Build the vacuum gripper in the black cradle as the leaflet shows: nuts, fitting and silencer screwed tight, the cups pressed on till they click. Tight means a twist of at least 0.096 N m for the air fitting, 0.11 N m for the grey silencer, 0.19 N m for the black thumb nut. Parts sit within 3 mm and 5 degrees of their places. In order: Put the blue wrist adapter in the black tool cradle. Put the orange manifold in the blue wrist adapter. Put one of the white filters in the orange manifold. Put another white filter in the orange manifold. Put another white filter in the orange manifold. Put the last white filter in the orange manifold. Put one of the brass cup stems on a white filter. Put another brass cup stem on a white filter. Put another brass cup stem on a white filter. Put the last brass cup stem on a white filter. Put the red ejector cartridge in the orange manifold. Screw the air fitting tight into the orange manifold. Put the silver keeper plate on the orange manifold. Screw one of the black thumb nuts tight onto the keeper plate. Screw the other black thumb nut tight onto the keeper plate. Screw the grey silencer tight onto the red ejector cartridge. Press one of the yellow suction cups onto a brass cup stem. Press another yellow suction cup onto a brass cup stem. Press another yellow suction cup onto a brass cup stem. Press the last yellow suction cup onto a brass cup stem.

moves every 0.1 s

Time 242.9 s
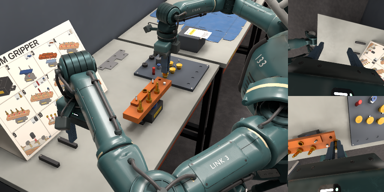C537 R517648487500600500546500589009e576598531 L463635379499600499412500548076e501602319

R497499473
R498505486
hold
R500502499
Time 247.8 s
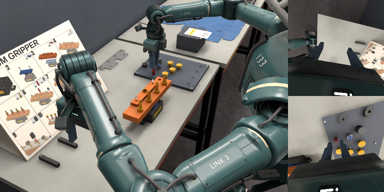C537 R508663522499600500546500589026e582605535 L463635379499600499412500548076e501602318

R499512500
R499514500
R499511499
hold
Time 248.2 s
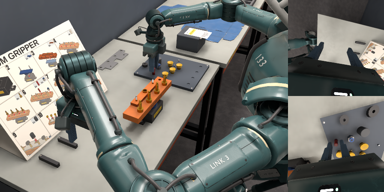C537 R508668522500600500546500589026e581608534 L463635379499600499412500548076e501602318

R501502500
hold
R500500500500500500481
hold
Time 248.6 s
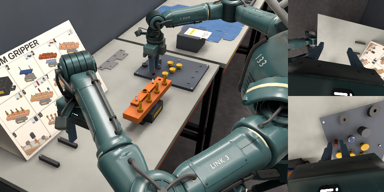C537 R508668522499600500546500589023e581608535 L463635379499600499412500548076e501602318

hold
hold
R500500500
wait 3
R500492500
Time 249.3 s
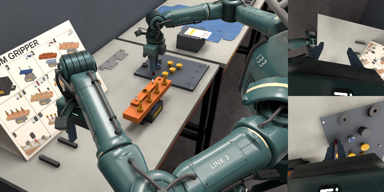C537 R508668522500600500546500589011e581608534 L463635379499600499412500548076e501602318

R499484497
R498477486
R496475473
R494473461
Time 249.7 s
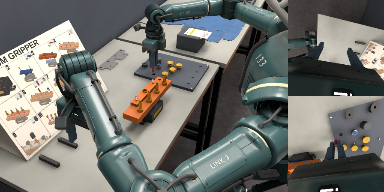C537 R507658515499600500546500589011e580604534 L463635379499600499412500548076e501602318

R492474455
R492474452
R493475452
R493475452
